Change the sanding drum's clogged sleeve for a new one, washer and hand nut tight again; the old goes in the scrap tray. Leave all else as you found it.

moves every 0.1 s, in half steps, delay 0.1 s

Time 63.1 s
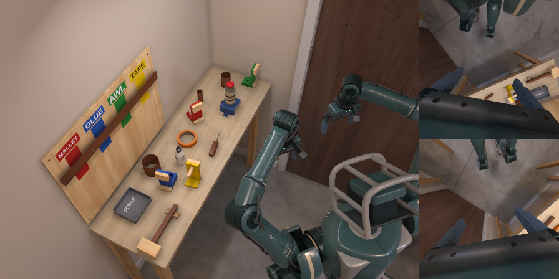C552 R610777474501600500407501464110e676741445 L546766427499600499407499463110e513741367

hold
R500496500 L500496500
R500488500e500488500 L500488500e500488500
R500474500e500472500 L500474500e500472500
R500462500e500460500 L500462500e500460500
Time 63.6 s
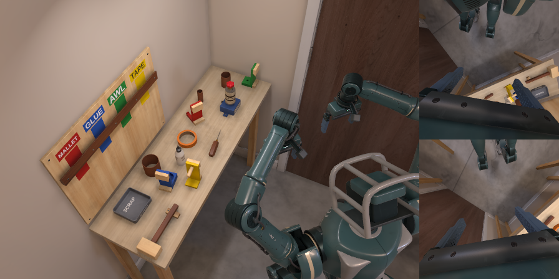C552 R609774474501600500407501464110e675738445 L546763427499600499407499463110e513738367

R500454500e500456500 L500452500e501456501
R500448500e497456500 L500446500e503454503
R500448500e497456500 L500448500e503456503
R500454500e499458499 L500454500e501458501
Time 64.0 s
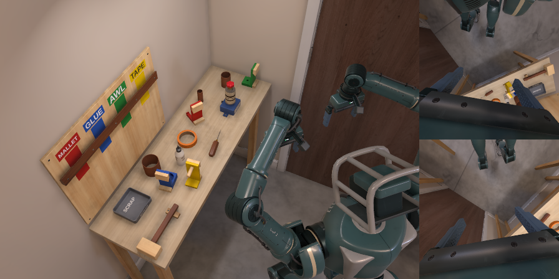C552 R610763474501600500407501464110e675729445 L546752427499600499407499463110e514729367

R500460500e500458500 L500462500e500460500
R500460500e500458500 L500462500e499460499
R500458500e500458500 L500458500e499458499
R500458500e500458500 L500458500e500458500
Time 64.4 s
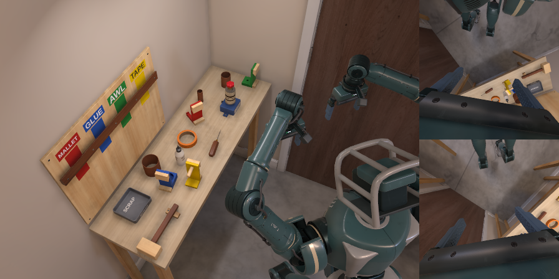C552 R610755474501600500407501464110e675720445 L546744427499600499407499463110e514720367

R500458500e500458500 L500458500e500458500
R500460500e500458500 L500460500e500458500
R500460500e500458500 L500458500e500458500
R500460500e500458500 L500460500e499458499
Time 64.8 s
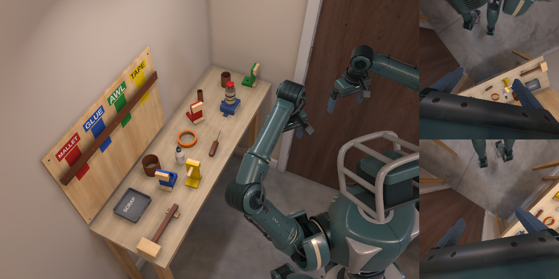C552 R610746474501600500407501463110e675711445 L546735427499600499407499463110e514711367

R500458500e500458500 L500460500e499458499
R500460500e501458501 L500460500e499458499
R500468500e503460503 L500466500e497460497
R500480500e503468503 L500478500e496468496
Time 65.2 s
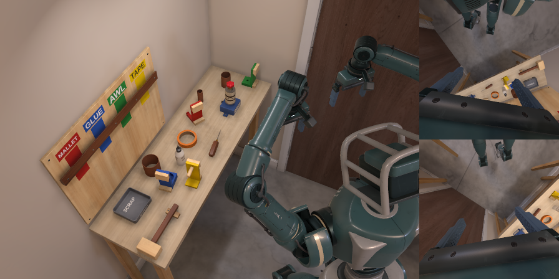C552 R610738474501600500407501463110e675703445 L546727427499600499407499463110e513702367

R500492500
hold
hold
hold
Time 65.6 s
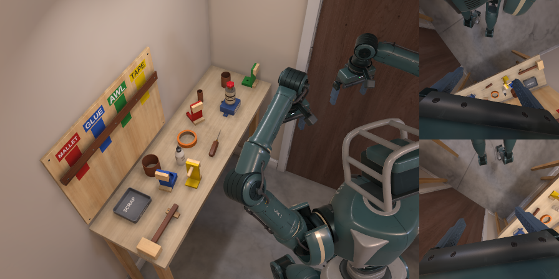C552 R610737474501600500407501464110e676701446 L546726427499600499407499463110e513700367

hold
R500498500 B503500500
B509500498
B519500496
B528500495
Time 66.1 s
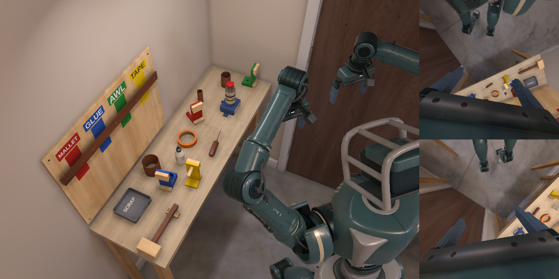C552 R609736477501600500407501464110e675701449 L545726430499600500407499464110e512700371

B538501493
B546501491
B553500490
B559500489
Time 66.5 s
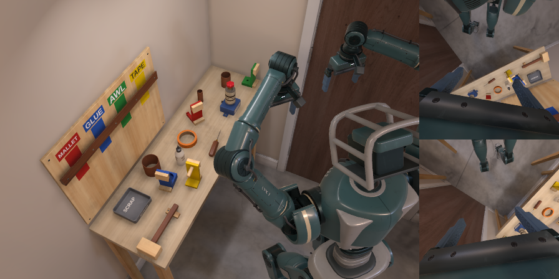C552 R604736494501600500406501466110e670701464 L540726449499600500406499466110e505700390

B564500488
B567500487
B570500487
B571500487
